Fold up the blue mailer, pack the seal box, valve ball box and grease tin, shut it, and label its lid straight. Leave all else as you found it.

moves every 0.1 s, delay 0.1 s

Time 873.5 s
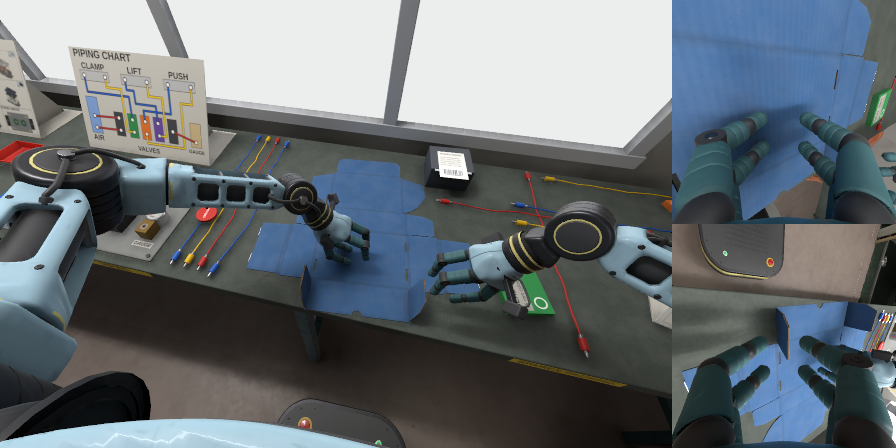C552 R549618308450586507415449512032t518476631i519524631m481524631r481476631e621563243 L510637339556582493581443489032t519524631i519475631m481476631r481524631e415561313 E511552

hold
hold
R494508501
R488515502
R483520502 Lm500486502
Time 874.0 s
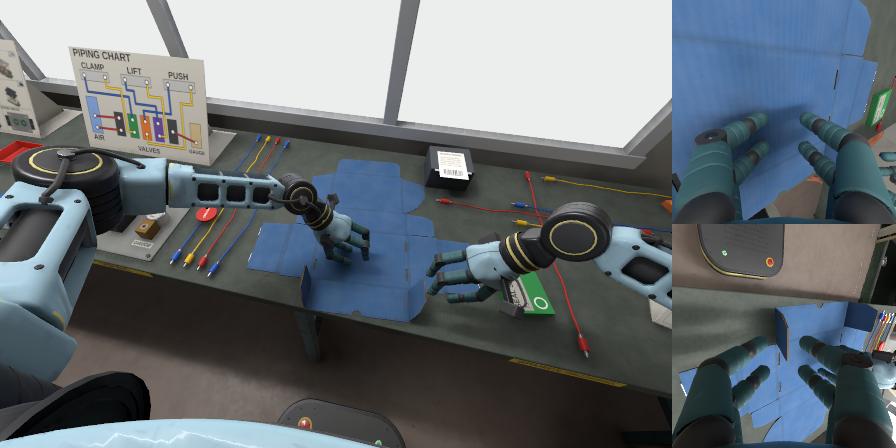C552 R548619308450586507415449512032t518476631i519524631m481524631r481476631e621563243 L510637339556582493581443489032t519524631i519475631m481476631r481524631e415561313 E511552

R482519502500499499500
R480512502
R478502503 Lm500486501
R480496503
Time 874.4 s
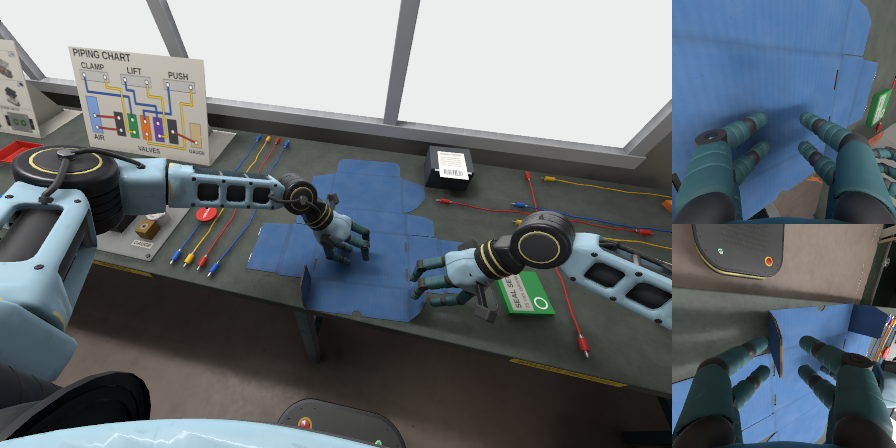C552 R541625309450587506414450511032t518476631i519524631m481524631r481476631e619567248 L510637338556582493581443489032t519524631i519476631m481476631r481524631e415560313 E511552

R482495502
R479499503 Li500489502
R473503503
R470508504
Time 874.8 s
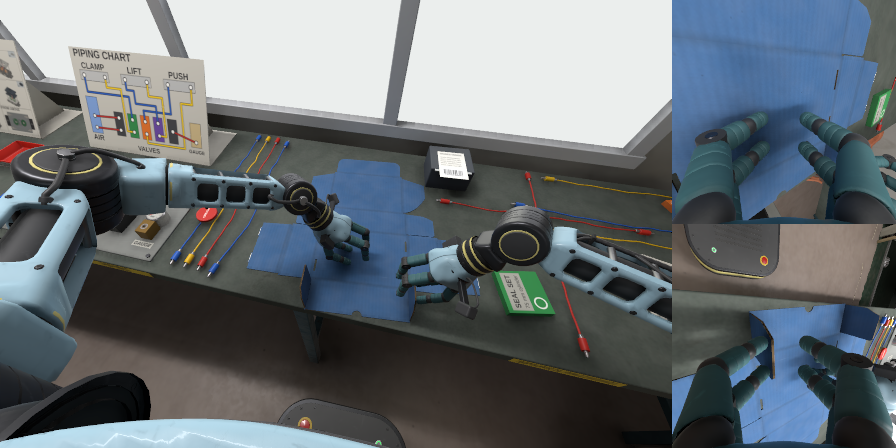C552 R534624310450587506414450511032t518476631i519524631m481524631r481476631e616569253 L510637339556582493581443489032t519524631i519476631m481476631r481524631e415560313 E511552

R470512503
R473517503e486509517
R478520503 L499506499499501500500i500489501
R484523502
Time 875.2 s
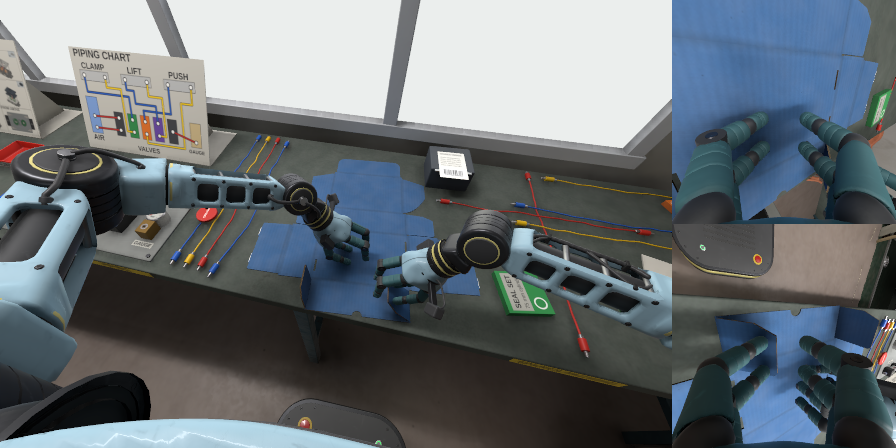C552 R524628311450587506414450511032t518476631i519524631m481524631r481476631e611573261 L510637338556582493581443489032t519524631i519476631m481476631r481524631e416561313 E511552

R489523501
R494516500 Li500489502
R500504500 Lm500485502
R513485498
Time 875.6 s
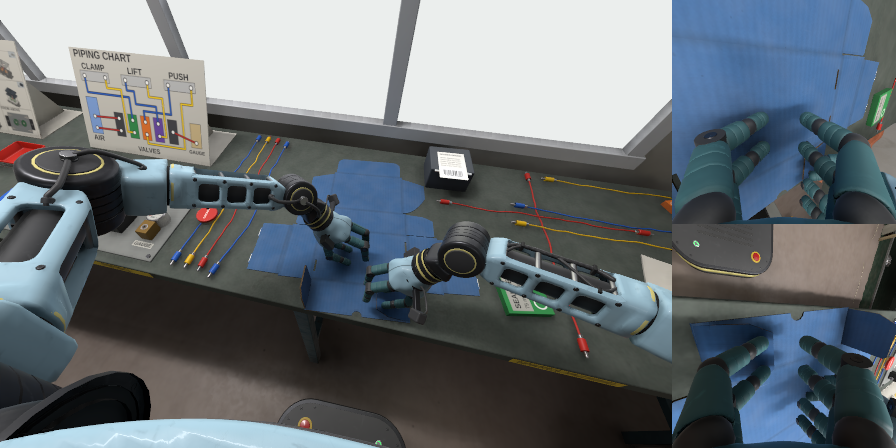C552 R520636312451587506414450511031t518477631i519524631m481524631r481477631e607577263 L510638338556582492581443489032t519524631i519476631m481476631r481524631e416561313 E511552

R527468496 L499503499
R540459495 L498491499
R545460495 L496478502
R542463502 L487472510
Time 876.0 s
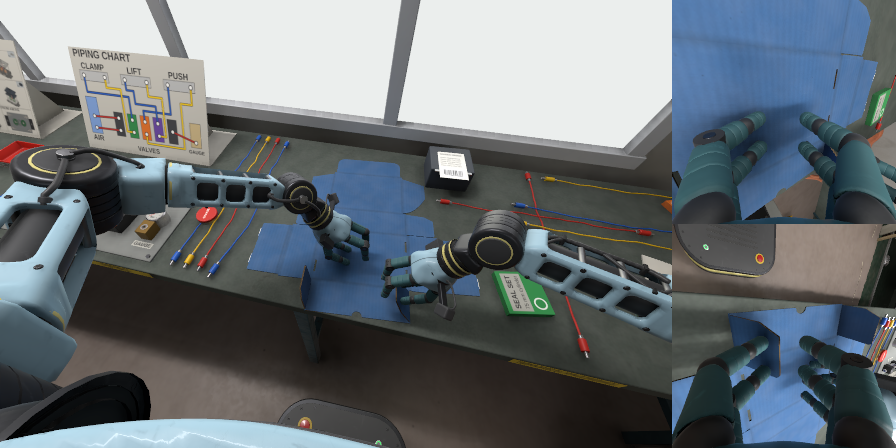C552 R530625310450587507414450511032t518476631i519524631m481524631r481476631e613571257 L509636338556582492582443489037t519524631i519470632m481469632r481524631e415560312 E511552

R537468511 L476474519501500501500i500505499m500504500
R532481528 L465482529501500502500i500509499m500511499
R529495544e492498518 L457489537500500503500m500512499
R527505554e486502527 L453493541500500504500i500505499
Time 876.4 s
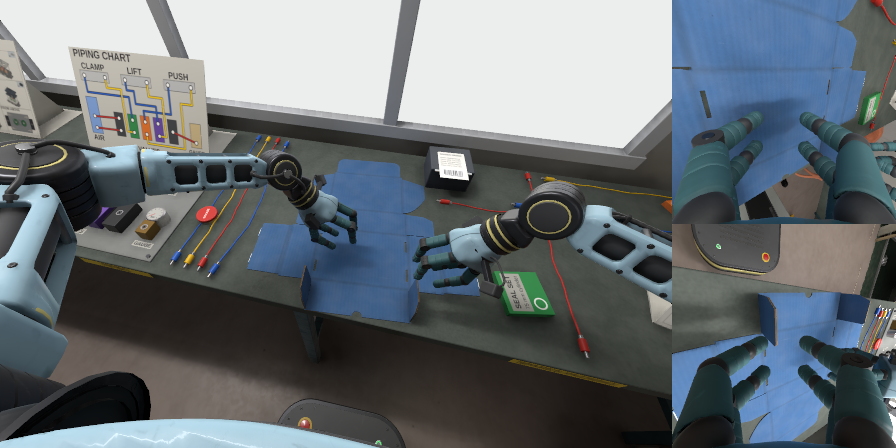C552 R544616317450587506414450511032t518476631i519524631m481524631r481476631e618566252 L500627346555583493582445488035t519524631i519472632m481470632r481524631e410557311 E511552

R527508557e482504531 L452494541500499504500m500504499
R527508557e478505533 L453494540501499504500m500502499
R527508556e474504535 L455497539501499504500
R524512554e469504537 L460510537
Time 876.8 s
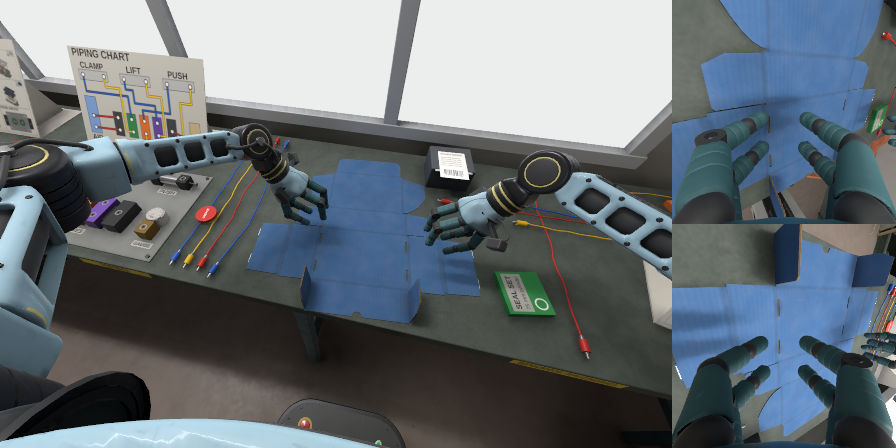C552 R553618334450586505414450511032t518476631i519524631m481524631r481476631e612567261 L485625359552585493585448489032t519524631i519475631m481475631r481524631e407557308 E511552

R521519553 L467523533
R515529549 L480522522
R510536543 L491512510
R504528526
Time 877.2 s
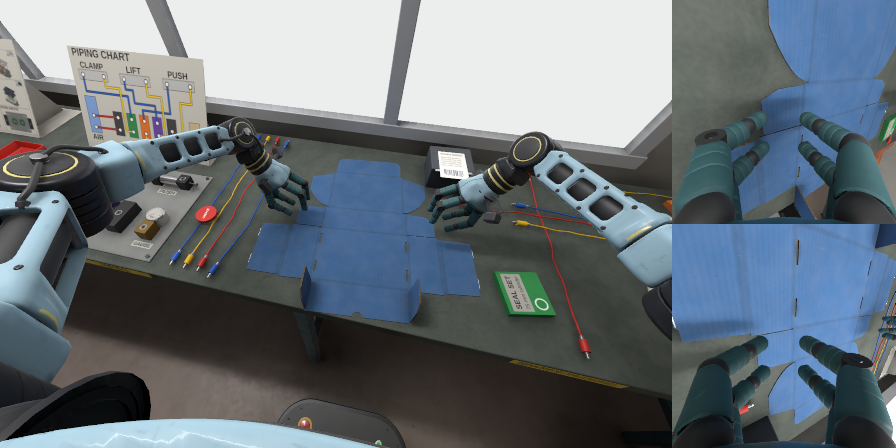C552 R561627356449586505415449511032t518476631i519524631m481524631r481476631e599569275 L472631372550586493586449489032t519524631i519476631m481476631r481524631e411561310 E511552

R501514510
hold
hold
hold
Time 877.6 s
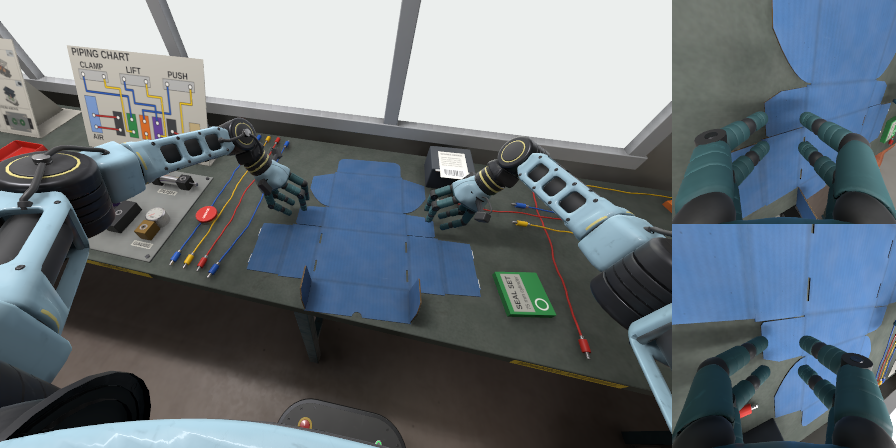C552 R562632361450586506414450511032t518476631i519524631m481524631r481476631e588571282 L472632372550587494586450489032t519524631i519476631m481476631r481524631e412561310 E511552

hold
hold
hold
R500498497 L500499498
hold
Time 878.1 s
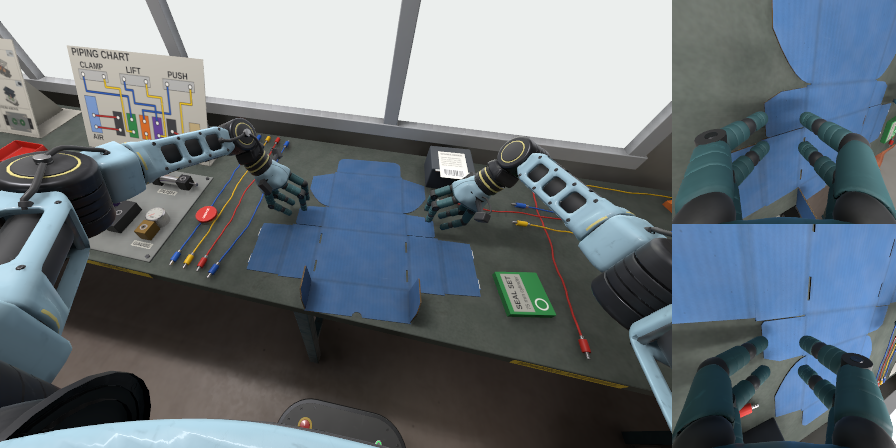C552 R562632361450587506414450511032t518476631i519524631m481524631r481476631e589571282 L472632372550587494586450489032t519524631i519476631m481476631r481524631e412561310 E511552

hold
hold
R498513498500501501500 L501513500500501500500
R496524498 L502524500
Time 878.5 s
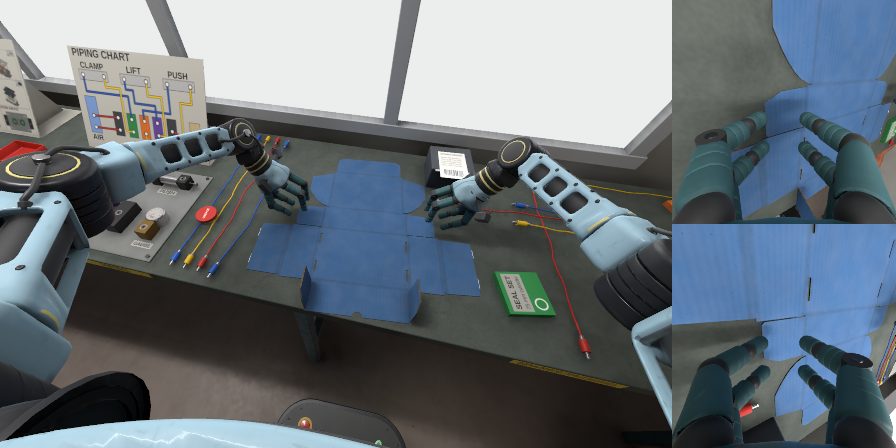C552 R562632361450587506414450511032t518476631i519524631m481524631r481476631e589571281 L472632372550587494586450489032t519524631i519476631m481476631r481524631e412561310 E511552

R494522498 L505522500
R493511499 L507511499
R492502499 L508502498
R491500499 L508500497
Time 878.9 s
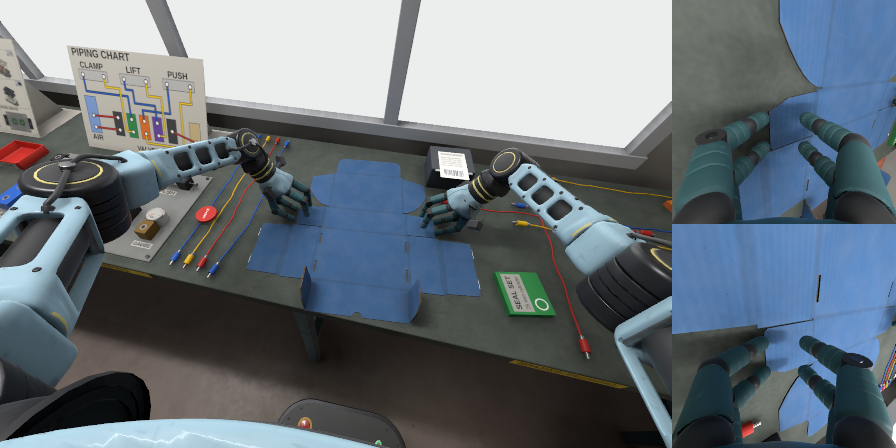C552 R560638361450586506415449512031t518477631i519524631m481524631r481477631e586573282 L474638373550587493586450488031t519524631i519477631m481477631r481524631e415565311 E511552

R493495499 L507495498
R494490499 L506489498
R494484499 L506483498
R493479499 L506479497i500503500m500503500
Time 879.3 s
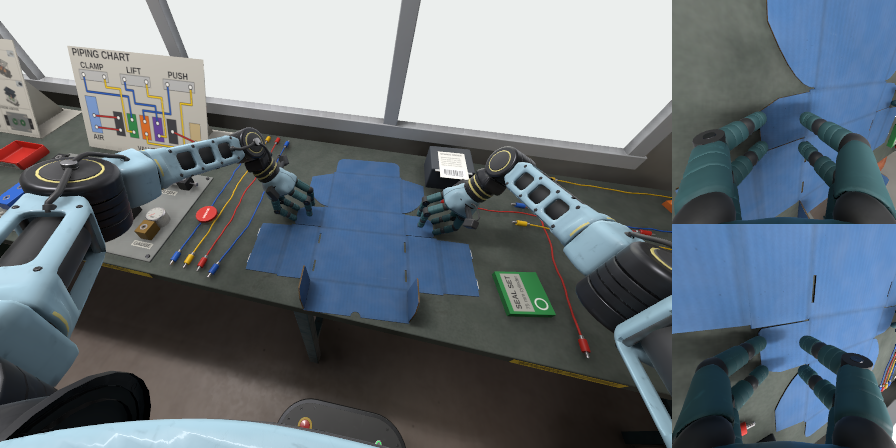C552 R558637361450587506414450512034t518474632i519524631m481524631r481474631e586573282 L475637372549587493586451488035t519524631i519473631m481473631r481524631e416564311 E511552

R490476499t500504499r500504500 L509477496i500505500m500505500e501488503
R487476499e502489502 L512477496i500506499m500506500
R484478500t500506499r500506499 L517478496i500508499m500508499
R480480501500500501500 L520480496i500509499m500509499
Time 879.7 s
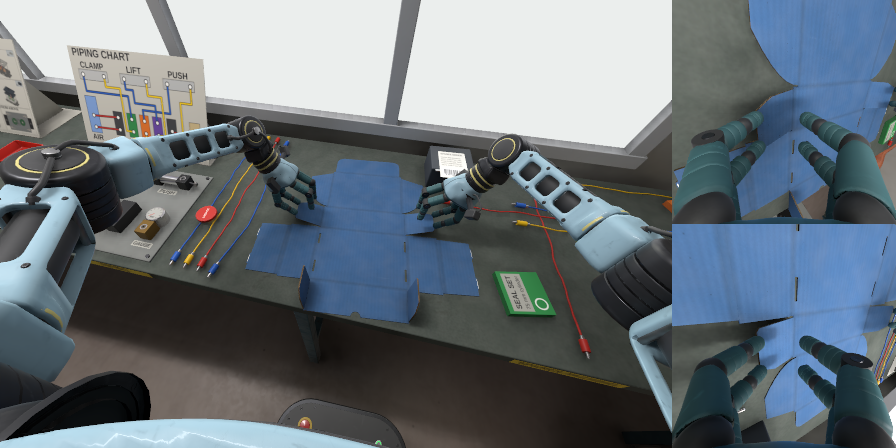C552 R556629362451587507414450512035t518473632i519524631m481524631r481472632e589570282 L478629372549587494586451488037t519524631i519471632m481471632r481524631e414559312 E511552

R477486501t501506499r500506499 L523485496i500510498m500510498
R475492502t501506499r500506499 L525492496i500510498m500510498
R474499502 L527499495
R474505502 L527505495m500503500
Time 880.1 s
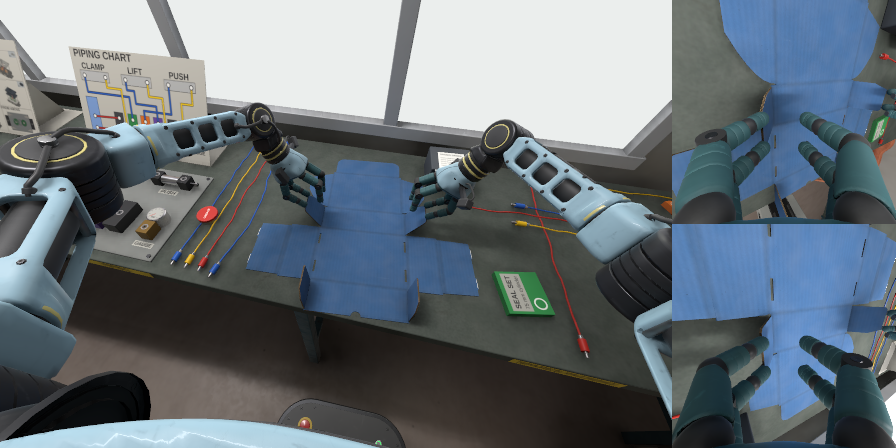C552 R550623363451587507414451512029t519479630i519524631m481524631r481478630e588567284 L484623372548587494586451488029t519524631i519479630m481479630r481524631e417556314 E511552

R471509502t500497502r500498502 L528509495i500498502m500498502
R469513502t500493503r500493503 L530511495i500493503m500493504
R468516503t500488504r500489504 L530514495i500488504m500488505
R471519502t500485505r500485505 L529517495i500484505m500484505
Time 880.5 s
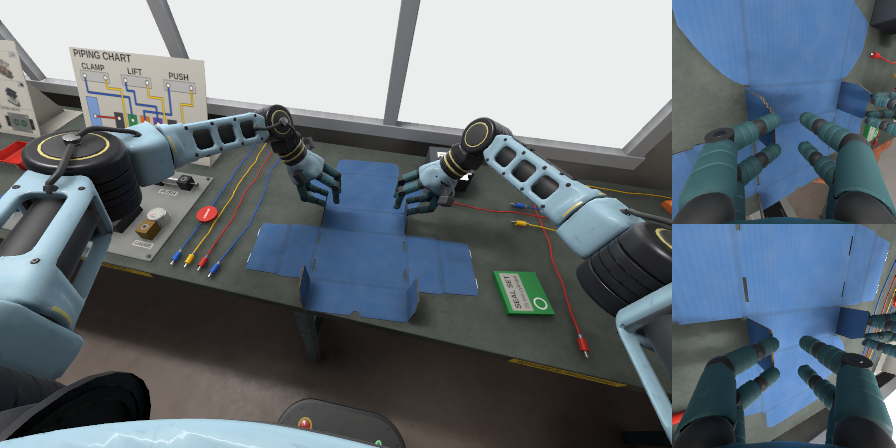C552 R539623365450586507414450512020t519488628i519524631m481524631r481488628e583568286 L494623371549587493586450488018t519524631i519490627m481490627r481524631e423557315 E511552

R475523502t500482505r500482505 L525521496i500482505m500481505
R480527501t500480505r500481505 L521525496i500480505m500479505
R483523501t500495500r500488502 L517523497i500486502m500492501
R489521498t500502499r500497500 L511521495m500499500
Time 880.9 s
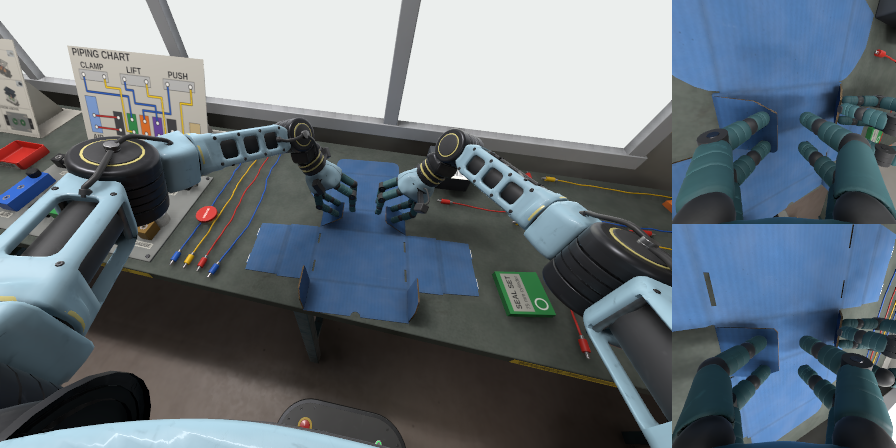C552 R530630365450586506414450512036t519472632i519524631m481524631r481474632e575571287 L504630369549587493586450488033t519524631i519475632m481474632r481524631e430561315 E511552

R494514498t500505499r500503499 L505514496m500503499
R500504498t500504499r500505499 L500504498i500498500m500504499
R511488497r500503499 L489489500i500499501
R524471496r500502500e529488495 L476473502i500499501
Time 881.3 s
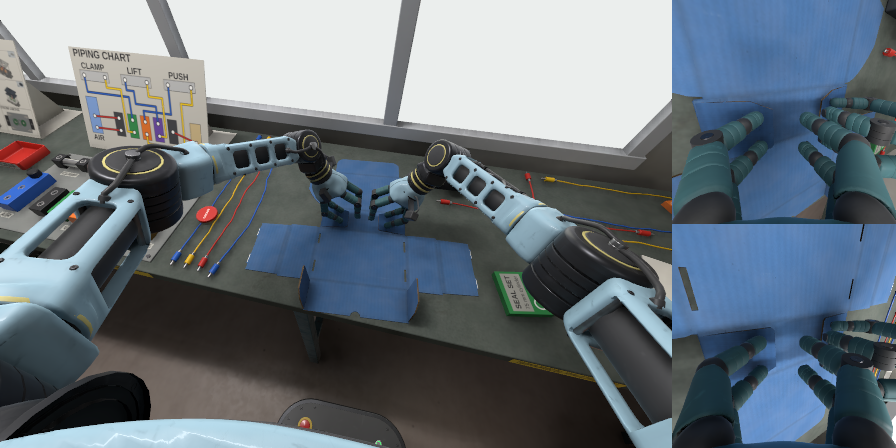C552 R527636366450587507414450512033t519475631i519524631m481524631r481474631e571573289 L506635369549587494586450488037t519524631i519471631m481474632r481524631e433564316 E511552

R537461493r500502500e538483493 L464461504i500501500
R542460491r500501500 L457460502i500503500
R539461490 L457461501i500505499
R530463490 L458465499i500505499
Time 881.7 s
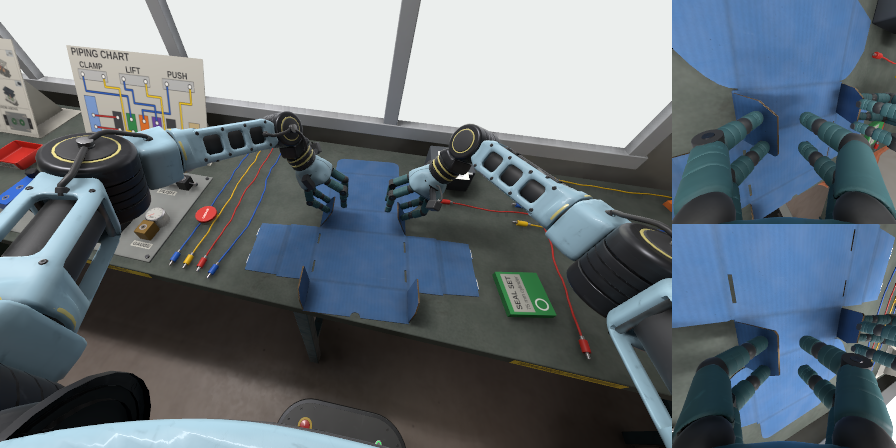C552 R538624364450587507414450512032t519476631i519524631m481524631r481476631e583568285 L495624369549587494586450488037t519524631i519471632m481476631r481524631e422557314 E511552

R514472484499500499500 L457478491499500499500
R499483478499500498500 L453492481e459493480
R489491473499500497500 L449502474499501498500e457497476
R485494471 L447506472499501498500
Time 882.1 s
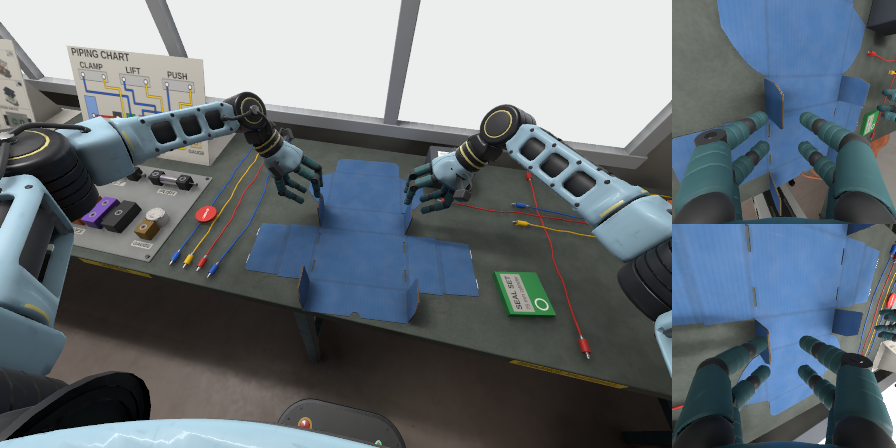C552 R545614359451587507414451512032t519476631i519524631m481524631r481476631e593565281 L480616367550586494586449489032t519524631i519475631m481476631r481524631e408553309 E511552

R485496470499499498500 L447508472499501498500
R485497471499499497500 L448509472499500497500
R483498472499499496500e508495495 L451513472499500495500
R479498472499500495500 L454518471498501493500
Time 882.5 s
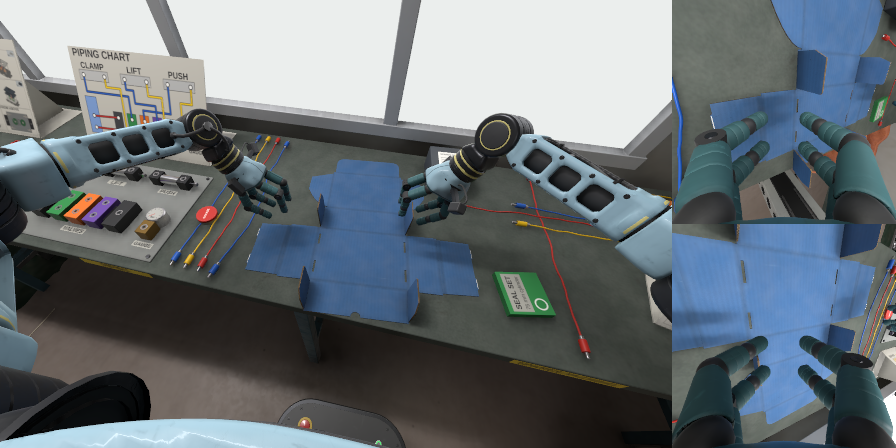C552 R539613349455589507412454512032t519476631i519524631m481524631r481476631e599565276 L461619358553585494584447488032t519524631i519475631m481476631r481524631e393554298 E511552

R473498473499500492500 L459527470498501489500
R471500475498500491500 L465531471498500487500
R479500483 L477523479498500490500
R490500491499499497500 L489511490
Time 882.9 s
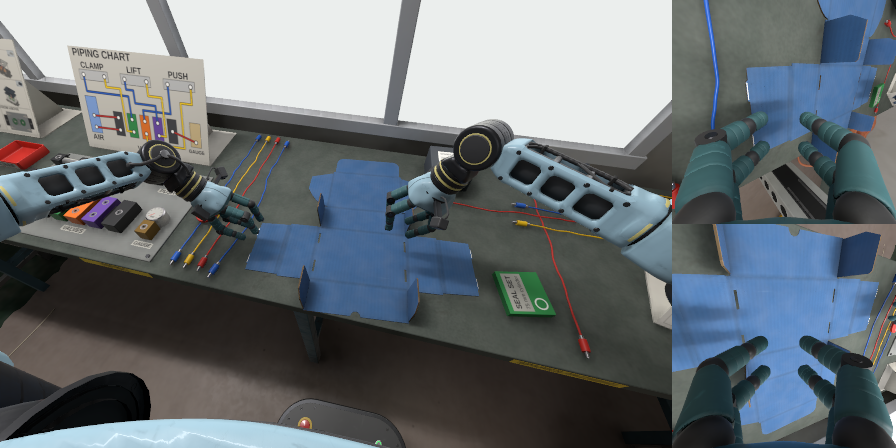C552 R531612340463593506408463513032t519476631i519524631m481524631r481476631e600562277 L446627348563577492577437489032t519524631i519476631m481476631r481524631e383557286 E511552

hold
hold
R501500499500500500500
hold
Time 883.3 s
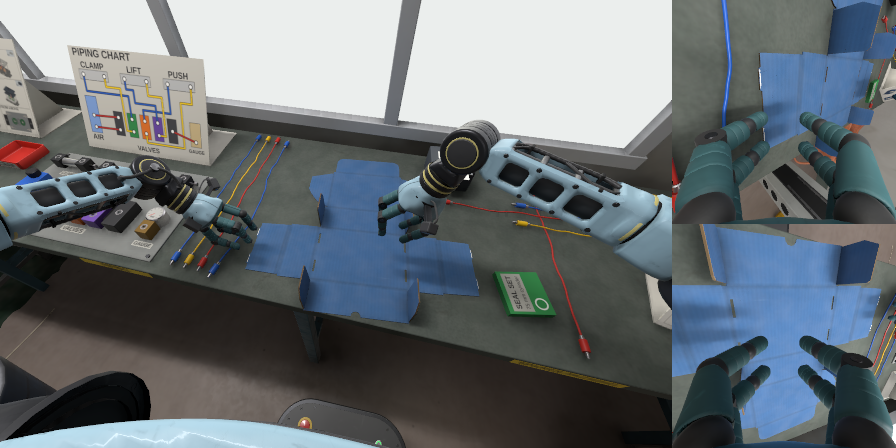C552 R528613337466594505407465513032t519476631i519524631m481524631r481476631e598561278 L443630345566574491574433490032t519524631i519476631m481476631r481524631e382558284 E511552

R497500497 Lt500506500i500495500m500494500r500505500
R482502490500500499500 L499499499
R464504481500500498500 L498499499m500495500
R451505476500500498500
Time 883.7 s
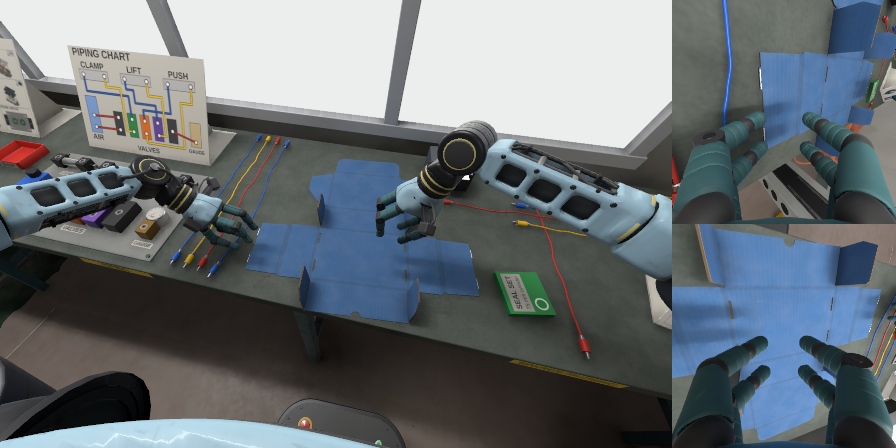C552 R526613337466594505407466513032t519476631i519524631m481524631r481476631e598562278 L443630345566574491574433490039t519528631i519473631m481472631r481527631e382558284 E511552

R447505474500500498500e473501517
R447505473500500498500e469499518
R447505473499500498500
R448505473500500498500
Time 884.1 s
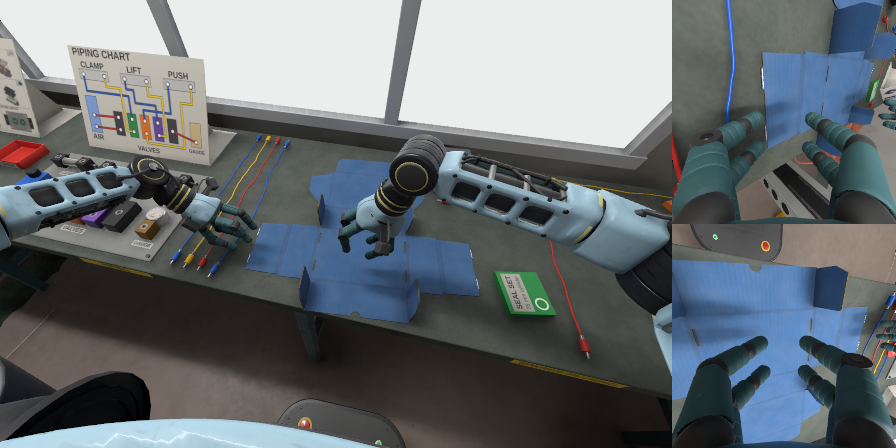C552 R507615328469595504406469513032t519476631i519524631m481524631r481476631e589562284 L442630345566574491574433490043t519530631i519471631m481470631r481529631e382558284 E511552

R448506474500500498500
R450508475500500498500
R455511477500500498500
R471521484
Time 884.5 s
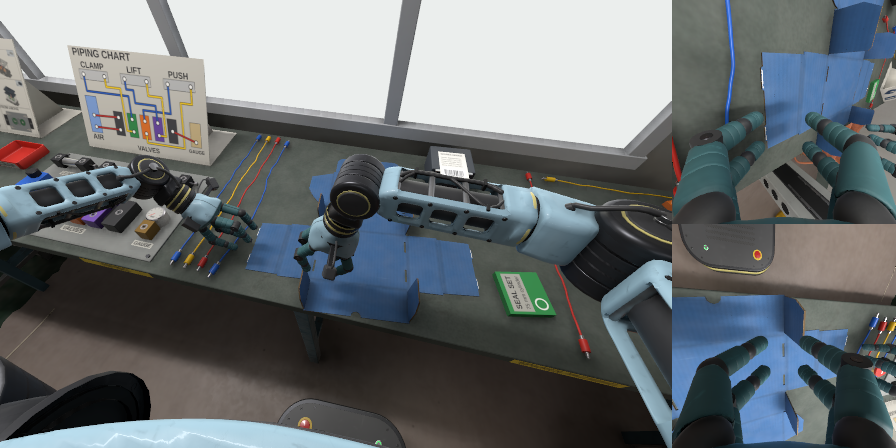C552 R490617320472596504405472513032t519476631i519524631m481524631r481476631e575563290 L442630345566575491574433490043t519530631i519471631m481470631r481529631e382558284 E511552

R487531491
R502537496e498515497
R509536497e504513496
R509524497
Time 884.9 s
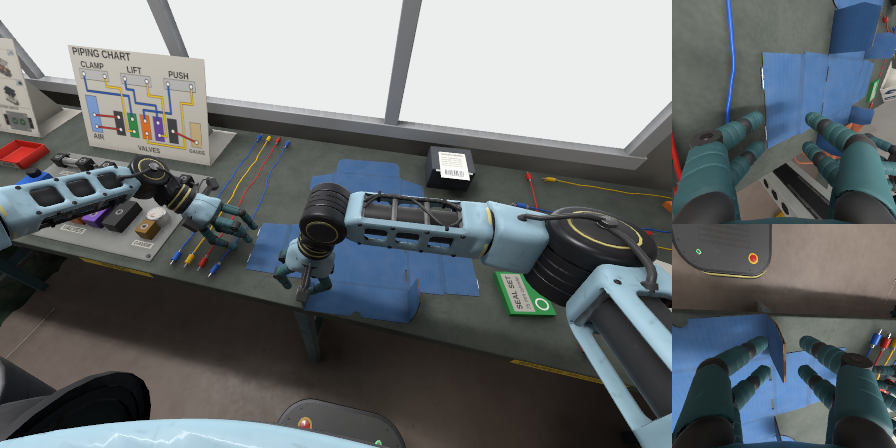C552 R481626315474597504404474513032t519476631i519524631m481524631r481476631e568567290 L443630346566574491574433490043t519530631i519471631m481470631r481529631e383558284 E511552

hold
hold
hold
hold
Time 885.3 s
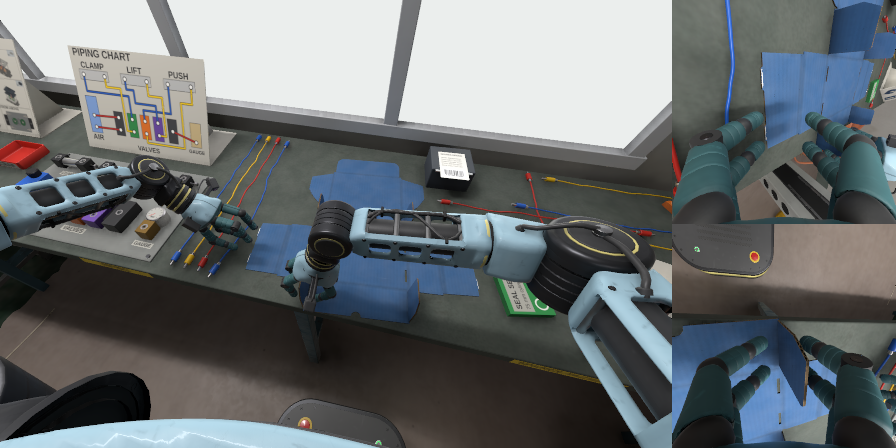C552 R483634314474596504405473513032t519476631i519524631m481524631r481476631e570570290 L442630345566574491574433490043t519530631i519471631m481470631r481529631e383558284 E511552

hold
hold
R501499500 L501499499
hold
hold
R501500499 L501499499
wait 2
Rt500505500i500495500m500495500r500505500
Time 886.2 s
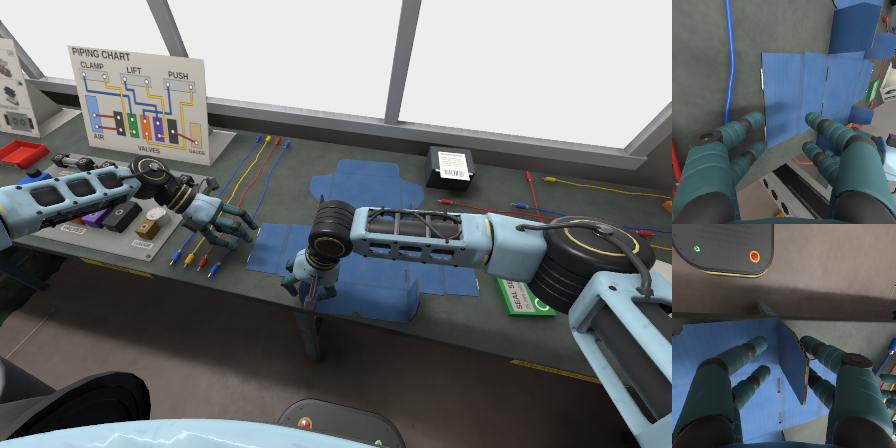C552 R483634315474596504405473513032t519476631i519524631m481524631r481476631e570570290 L443630346566574491574433490043t519530631i519471631m481470631r481529631e383558284 E511552

R501499499
Rt500505500i500495500m500495500r500505500
Rt500505500i500495500m500495500r500505500
Rt500505500i500495500m500495500r500505500
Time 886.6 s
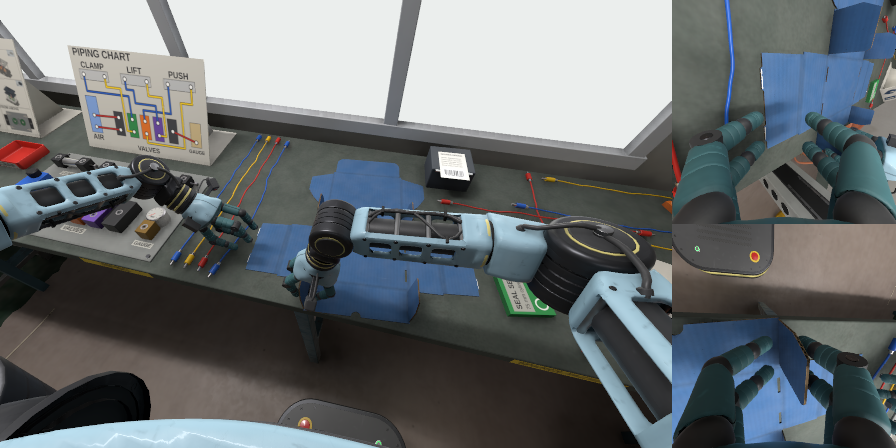C552 R483634315474596504405473513022t519481631i519519631m481519631r481481631e570570290 L443630346566574491574433490043t519530631i519471631m481470631r481529631e383558284 E511552

Rt500505500i500495500m500495500r500505500
Rt500505500i500495500m500495500r500505500
Rt500505500i500495500m500495500r500505500
Rt500505500i500495500m500495500r500505500
